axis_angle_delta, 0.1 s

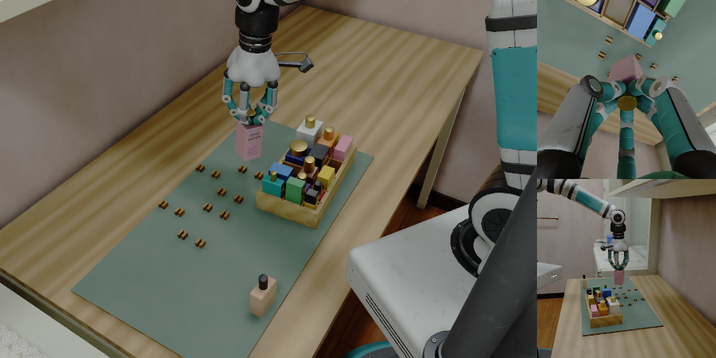R 515 233 978, 0 8 -100, -21 98 7, 17, tips 0 -15 146, 16 -4 146, 10 14 146, -10 14 147, -15 -4 146. Base. Camera -215 538 1545, 66 -31 -69, -42 -91 1

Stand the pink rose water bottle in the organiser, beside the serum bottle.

position: -1.3 -5.2 0.8; rotation: 0.06 -0.09 0.99 18.8; gripper: 1.5; thumb: 0.0 2.6 -1.8; index: -3.5 1.0 -2.7; middle: -1.9 -2.7 -2.5; ring: 2.0 -2.9 -2.6; little: 3.3 1.0 -2.6
base: 0.0 0.0 0.0
